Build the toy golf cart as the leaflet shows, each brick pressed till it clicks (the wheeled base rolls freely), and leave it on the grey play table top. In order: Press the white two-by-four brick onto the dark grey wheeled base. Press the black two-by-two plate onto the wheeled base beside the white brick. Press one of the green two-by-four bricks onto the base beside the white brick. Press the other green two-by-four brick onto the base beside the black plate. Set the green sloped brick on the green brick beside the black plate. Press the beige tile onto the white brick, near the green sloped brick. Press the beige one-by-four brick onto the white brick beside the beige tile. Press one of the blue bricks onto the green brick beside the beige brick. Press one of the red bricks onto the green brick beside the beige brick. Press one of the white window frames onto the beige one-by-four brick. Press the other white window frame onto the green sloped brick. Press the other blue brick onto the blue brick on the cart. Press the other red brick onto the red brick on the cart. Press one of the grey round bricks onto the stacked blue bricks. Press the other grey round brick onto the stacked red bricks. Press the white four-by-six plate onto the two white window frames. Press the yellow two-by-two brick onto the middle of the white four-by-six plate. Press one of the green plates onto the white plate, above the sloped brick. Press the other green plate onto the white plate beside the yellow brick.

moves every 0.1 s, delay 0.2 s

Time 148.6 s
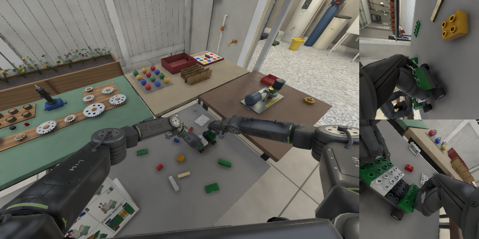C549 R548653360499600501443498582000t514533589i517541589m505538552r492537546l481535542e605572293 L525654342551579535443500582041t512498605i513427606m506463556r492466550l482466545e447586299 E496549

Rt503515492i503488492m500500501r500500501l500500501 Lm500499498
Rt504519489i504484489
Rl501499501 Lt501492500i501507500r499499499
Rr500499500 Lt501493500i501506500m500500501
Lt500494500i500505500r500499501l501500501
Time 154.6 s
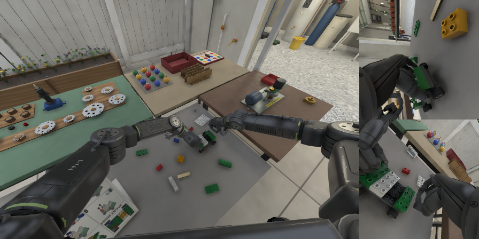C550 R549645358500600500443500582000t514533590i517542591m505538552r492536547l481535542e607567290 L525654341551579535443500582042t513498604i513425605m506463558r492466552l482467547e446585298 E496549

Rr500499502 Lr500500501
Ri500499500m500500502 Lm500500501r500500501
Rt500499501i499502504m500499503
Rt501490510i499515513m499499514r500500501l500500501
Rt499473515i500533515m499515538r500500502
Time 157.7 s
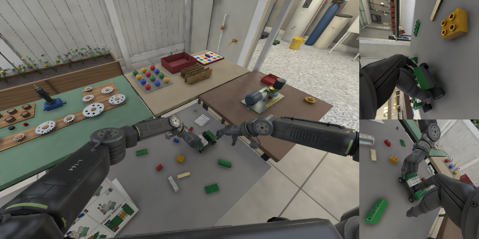C550 R559638329500600500410500544073t513497605i520582607m505583606r492534556l482533550e622559271 L524654341551579535443500582042t513499605i513425606m506463559r492466552l482467547e446585298 E496549

R506527480500490500500 Lt500489500i501511500
R503516488 Lt500486500i501514500m500500497r500500498l500500498
Lt500489500i501510500
Lt500492500i500507500r500500498
R499499499 Lt500495500i500505500m500500498r500499498l500499498
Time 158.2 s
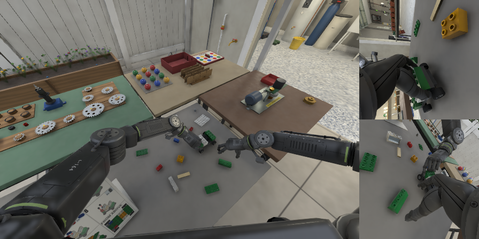C550 R562648323500600500406500533075t513495604i519582606m505583605r492534556l482533550e622562270 L524654341551579535443500582041t512498605i513426605m506463557r492466551l482466546e446585298 E496549

Lt500496500i500504500l500499499
R499500498 Lt500497500i500503500m500500501r499499500l500500501
R497508493 Lt500498500i500502500m500500502r499500502
R496517487 Lm500500503l500501502
R495522484 Lt500498500i500502500m500500503r500501502l501501502
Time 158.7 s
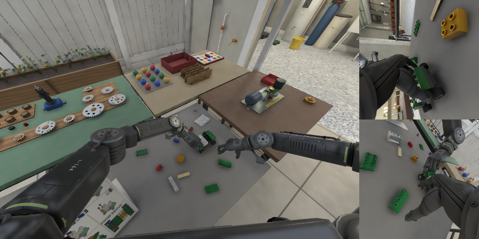C550 R562649322500600500406500533075t513495604i519582606m505583605r492534556l482533550e622562270 L524654341551579535443500582042t513498604i513425605m506463557r491465550l482466546e446585298 E496549

R496522486 Lr500500502
R497520491 Lt500499500i500502500m500500502r500500502
R498518495 Ll500500501
R499515497 Li500501500
R499513498 Lm500500501r500500501l500500501
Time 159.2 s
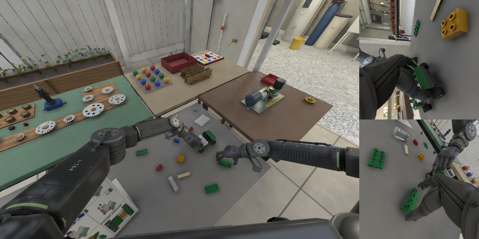C550 R560658318500600500406500533075t513495604i519582606m505583605r492534556l482533550e621566271 L525654341551579535443500582042t513499604i513425605m506463560r491466553l482467548e446585298 E496549

R499508499500501500500
hold
hold
Rt500503500m500498500
Rt500505500i500500499m500496500
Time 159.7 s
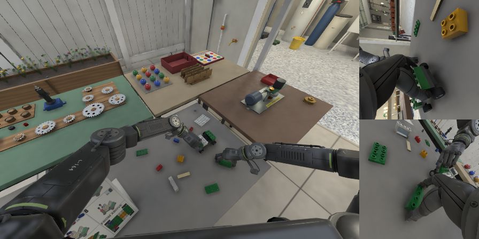C550 R561662318500600500406500534075t513495604i519582606m505583605r492534556l482533550e620568272 L525654341551579535443500582043t513499604i513425605m506463561r491466554l482467549e446585298 E496549

Rt500505500i500500499m500495500
Rt500505500i501501499m500496500
Rt500505500i501503498m500495500
Rt499500500i500507498m500495500
Rt500499500i500507498m500495500
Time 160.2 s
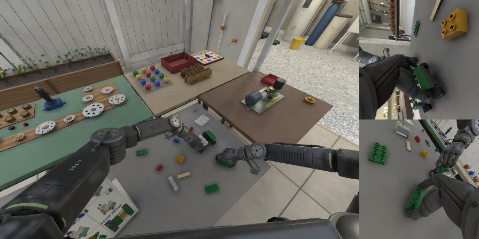C550 R561662318500600500406500534064t513502604i520580607m505576605r492534556l482533550e620568272 L525654341551579535443500582043t513499604i513425605m506463561r491466554l482467549e446585298 E496549

Rt500507500i500503499m500498499
Rt501524499i500494502m500492499r500500498l500500498
Rt502537494i499486502m500485497
Rt502538492i499484502m500479496r500500497l501500498
Rt502537491m500476495l501500498
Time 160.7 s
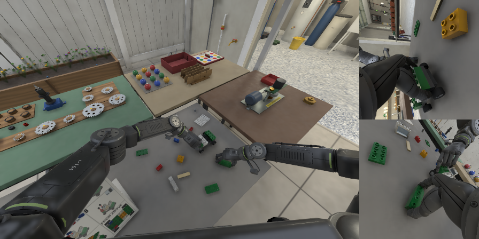C550 R561662318500600500406500534059t513506605i519579607m505577605r492534554l482533548e620568272 L525654341551579535443500582043t513499604i513425605m506463561r491466554l482467549e446585298 E496549

Ri499486501r500500498
Rr500500498l500500498
Rr500500498l500500498
hold
R499497499i500487501r500500498l500500498
R499486499500502500500
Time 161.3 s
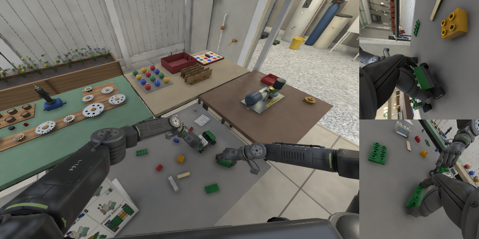C550 R561662318500600500406500534058t513506605i519578607m505576605r492533551l482533545e620568272 L525654341551579535443500582043t513499604i513425605m506463561r491466554l482467549e446585298 E496549

R498474502500505499500
R496468508500509499500t501537491r500501498l500501499e504483499
R493470515500512500500e501485504
R490474522500514500500
R487477527500515500500
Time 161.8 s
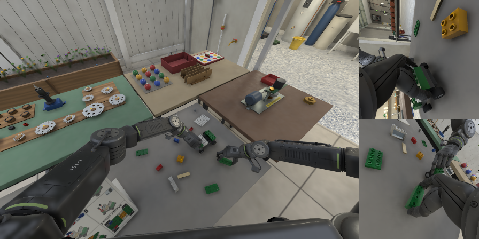C550 R560653320500600500409500542058t513506605i520578607m506576605r492534548l482534543e622562271 L524654341551579535443500582043t513499604i513425605m506463561r491466554l482467549e446586298 E496549

R486479532500516500500
R484481536500517500500t502537491i499488501m499476495r499501499l500501499
R482485541500518500500
R480490546500519500500
R480496547501520500500
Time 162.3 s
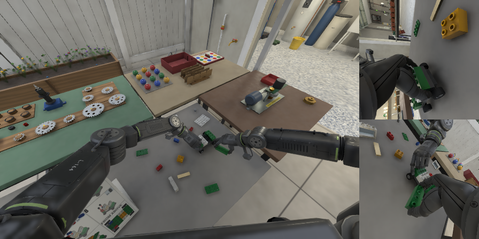C550 R554644335500600499422501562058t513506605i520578607m505576605r491535547l482535543e618561278 L525654341551579535443500582043t513499604i513425605m506463561r491466554l482467549e446585298 E496549

R481502546501519500500
R484505538501516500500
R487505529500512500500
R492503517500508500500
hold
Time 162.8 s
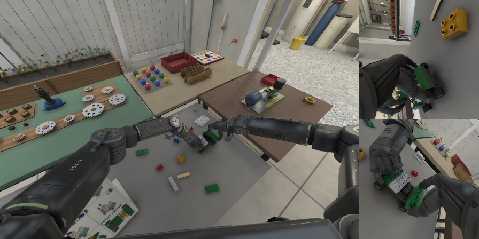C550 R547644352500600499439501579058t513506605i519578607m505576605r491535547l482535542e609567288 L525654341551579535443500582043t513499604i513425605m506463561r491466554l482467549e446585298 E496549

hold
hold
hold
hold
R499502499
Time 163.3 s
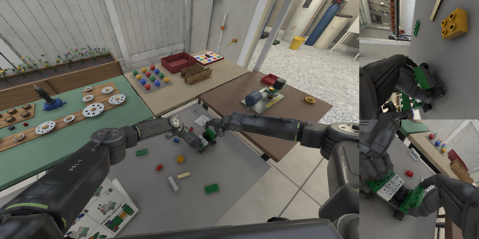C550 R546645355499600499443501582058t513506605i519578607m505576605r491535547l482535542e607568290 L525654341551579535443500582043t513499604i513425605m506463561r491466554l482467549e446585298 E496549

R498505499500501500500
R498506499
R498504499
R499503499
R499502499
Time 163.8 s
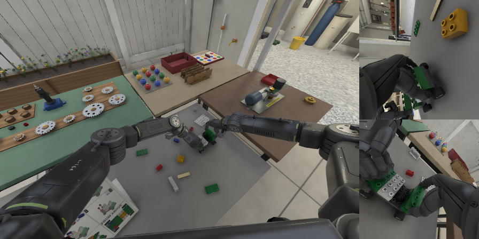C550 R545647355499600499444501583058t513506605i519578607m505576605r491535547l482535542e607569290 L525654341551579535443500582043t513499604i513425605m506463561r491466554l482467549e446585298 E496549

hold
R500501498
hold
hold
R499501498
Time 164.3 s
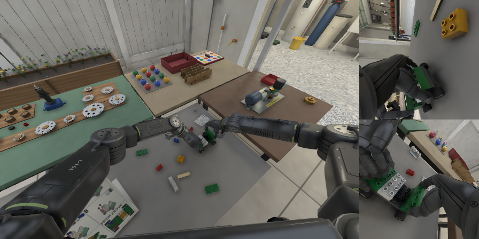C550 R545648355499600499444501583058t513506605i519578607m505576605r491535547l482535542e607569290 L525654341551579535443500582043t513499604i513425605m506463561r491466554l482467549e446585298 E496549

R498503499
R498504499
R499506499
R499507499e496501504
R500508499
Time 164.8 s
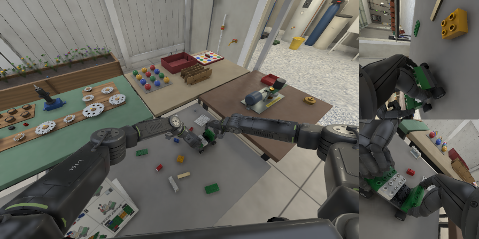C549 R545648355499600499444500583058t513506605i519578607m505576605r491535547l482535542e606570291 L525654341551579535443500582043t513499604i513425605m506463561r491466554l482467549e446586298 E496549

R500508499
hold
hold
Rt503539490i499486500m500479496r500501500
hold
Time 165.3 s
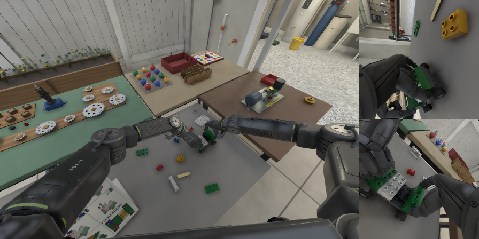C549 R545649356499600499443500582058t513506605i519577607m505576605r491535547l482535542e606569292 L525654342551579535443500582043t513499604i513425605m506463561r491466554l482467549e447586299 E496549

R500508499
R500509499
R500511499
R501511499
hold
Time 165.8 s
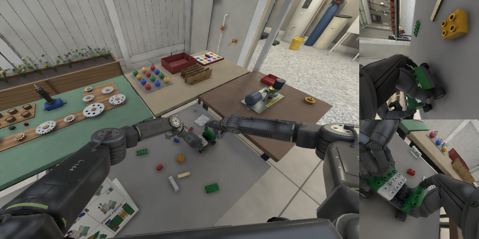C549 R545649356499600499444500583058t513505604i519576607m505575604r491536547l482535542e606570292 L525654342551579535443500582043t513499604i513425605m506463561r491466554l482467549e447586299 E496549

hold
R500503499
R500498499t502530495i500491501m500484498
R500497499t500510500i500497501m500494500 Lt500499500i500501500
Rt500499500i499500500m500500501 Lt500501500i500499500
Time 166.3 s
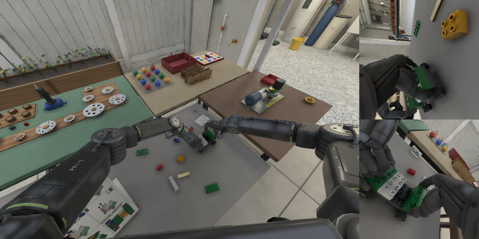C549 R545649356499600499443501582058t513505604i519576607m505575604r491536547l482535542e606569292 L525654341551579535443500582043t513499604i513425605m506463561r491466554l482467549e447586298 E496549

Rt500499500i500501500m500501500 Lt500502500i500499500
Rt500499500i500501500m500501500 Lt500503500i500498500
Rt500499500i500502500m500502500 Lt500503500i500497500
Rt500495499i500505499m500505500r500499501l500500501 Lt500505500i500493500
Rt500489499i500508498m500508500r500498503l501498502 Lt500509499i500490499m500500501r500500501l500500501
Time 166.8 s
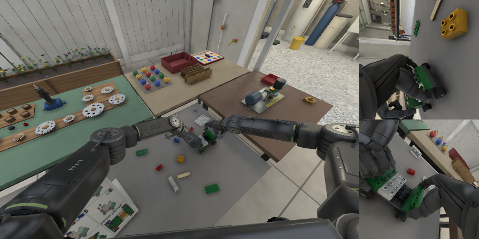C550 R545649355499600499444501583064t513502604i519579607m505578605r491536547l482535542e606569291 L525654341551579535443500582047t513502604i513422605m506463561r491466554l482467549e446585298 E496549

Rt500492500i501507498m500505500r500499505l500499503 Li500491499
Rt500497500i501505498l501498503
Rr500500502l500499504
Rr500500502
Rl500500503
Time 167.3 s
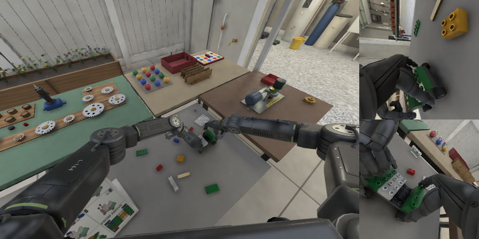C550 R545649355499600499444501583080t513494604i520588604m505584605r491534552l482533547e606569291 L525654341551579535443500582061t513511603i513411604m506464562r491466555l482467550e446585298 E496549

Ri500499501r500500502
R499497499i500497501r500500502
R499488499i500495501
R499478499t500505500m500497500 L498497498
R499471499t500507500i500495500m500494500 L493489495
R499472498t500507500i500495500 L487479491
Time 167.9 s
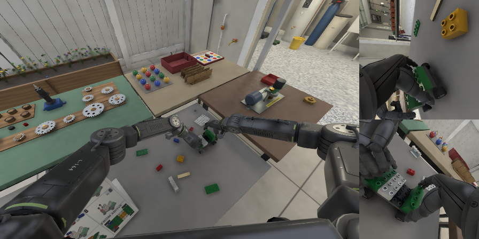C550 R545646355499600499444500583076t513496604i520584605m505584605r491534555l482533550e607568290 L525654341551579535443500582061t513511603i513411604m506464562r491466555l482467550e446585298 E496549

R499480499t500507500i500495500m500495500 L485472490
Rt500507500i500495500m500495500 L487471491
R499497499t500507500i500495500m500495500 L492479494
Rt500506500i500495500m500495500
Rt500505500i500495500m500495500
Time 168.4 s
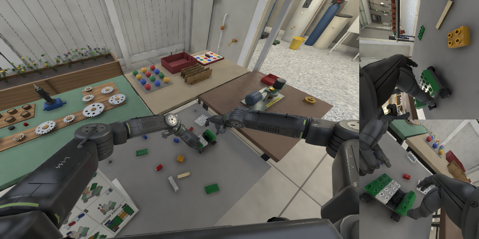C550 R545638355499600499444501583056t513507604i520575605m505575605r491534555l482533550e609564289 L520644338551579535443500582061t513511603i513411604m506464562r491466555l482467550e435579299 E496549

Rt500505500i500495500m500495500
Ri500495500m500495500
Rt500504500i500495500m500495500
Ri500495500m500495500
Rt500503500i500495500m500495500 L499499498
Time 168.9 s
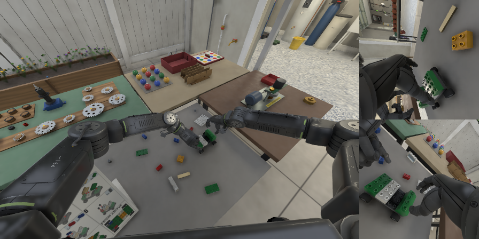C550 R545638355499600499444501583042t513513604i520568605m505568605r491534555l482533550e609565289 L520644338551579535443500582061t513511603i513411604m506464562r491466555l482467550e434579299 E496549

Rt500503500i500495500m500495500
Rt500503500i500495500m500495500
Rt500503500i500495500m500495500
Rt500503500i500495500m500495500
Rt500503500i500495500m500495500
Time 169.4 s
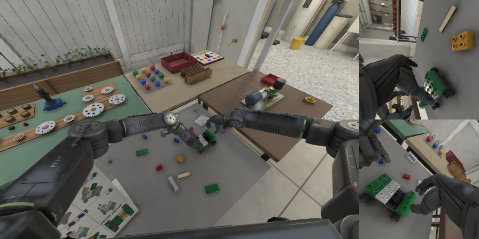C550 R545638355499600499444501583030t513518604i520561605m505560605r491534555l482533550e609565289 L520644338551579535443500582061t513511603i513411604m506464562r491466555l482467550e434579299 E496549

Rt500503500i500495500m500495500
Rt500503500i500495500m500495500
Rt500503500i500495500m500495500
Rt500503500i500495500m500495500
Rt499504500i500494500m500495500
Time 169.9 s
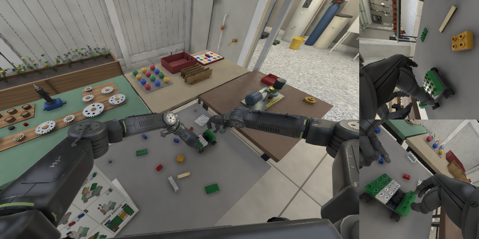C550 R545638355499600499444501583017t513522604i520552605m505551605r491534555l482533550e609565289 L520644338551579535443500582061t513511603i513411604m506464562r491466555l482467550e434579299 E496549

Ri500494500m500495500
Rt500504500i500494500m500495500
Rt500504500i500495499m500495500
Rt500504500
Rt500504500i500498500 L499489499500498501500e497490503
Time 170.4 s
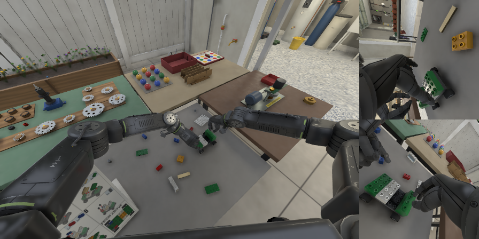C550 R545638355499600499444501583005t513527604i520544606m505544605r491534555l482533550e609565289 L520644338551579535443500582061t513511603i513411604m506464562r491466555l482467550e434579299 E496549

Rt500504500 L500473499499493502500e491476507
Rt500504500 L500454499498488503500e485460510
Rt500504500 L501442498497485504500
Rt500504500 L500435498496484504500
Rt500504499i499498499m500498499 L501433498495483504500e491438506
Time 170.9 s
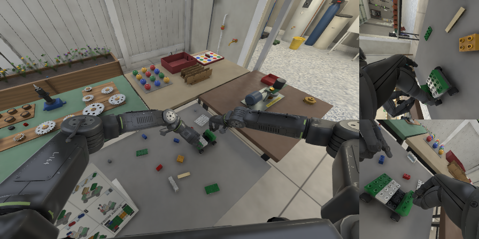C550 R545638355499600499444501583000t513533604i520542606m505542605r491534555l482533550e609565289 L520631338544581539434499575061t513511603i513411604m506464562r491466555l482467550e429567302 E496549

Rt501514494i497492497m499493496r500500499l501500499 L501433499495483504500e496436503
Rt502518492i497491496m499491495r500500498l501500498 L501433498495482503500e499434499
Rt501508497i499496498m500496498r500500498 L501433498495482503500e500436494
Rt501501499i500498499m500499499r500500498l501500498 L500433498495482503500e504437490
Rr500500498l500500498 L499434498495483503500e505440486
